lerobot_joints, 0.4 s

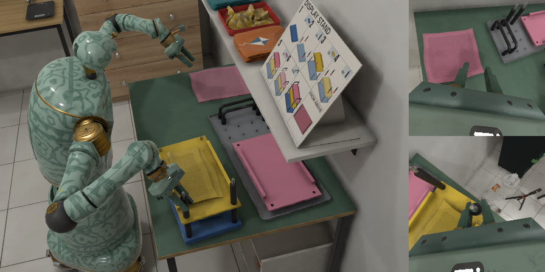R joints 119 113 -73 134 -144 110 -158, 408 -542 194, 47 -40 -79, -64 -77 0, 21. L joints 120 70 -83 127 100 -78 59, 575 242 187, 61 -27 -75, -42 -91 -1, 36. Torso joints 124. Base. Camera 347 -1391 1237, 12 73 -67, 97 -22 -7
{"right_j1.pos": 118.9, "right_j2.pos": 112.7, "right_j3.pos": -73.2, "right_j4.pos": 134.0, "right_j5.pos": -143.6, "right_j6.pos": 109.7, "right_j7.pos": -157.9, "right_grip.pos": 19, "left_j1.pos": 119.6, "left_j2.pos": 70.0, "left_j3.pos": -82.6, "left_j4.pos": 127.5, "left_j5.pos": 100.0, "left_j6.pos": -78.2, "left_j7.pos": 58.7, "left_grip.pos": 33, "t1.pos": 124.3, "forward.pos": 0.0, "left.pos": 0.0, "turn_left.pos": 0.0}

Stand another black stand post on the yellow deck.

{"right_j1.pos": 114.4, "right_j2.pos": 113.9, "right_j3.pos": -71.6, "right_j4.pos": 134.4, "right_j5.pos": -141.9, "right_j6.pos": 105.3, "right_j7.pos": -154.8, "right_grip.pos": 0, "left_j1.pos": 119.7, "left_j2.pos": 70.0, "left_j3.pos": -82.6, "left_j4.pos": 127.4, "left_j5.pos": 100.1, "left_j6.pos": -78.3, "left_j7.pos": 58.7, "left_grip.pos": 33, "t1.pos": 123.7, "forward.pos": 0.0, "left.pos": -0.1, "turn_left.pos": 0.0}
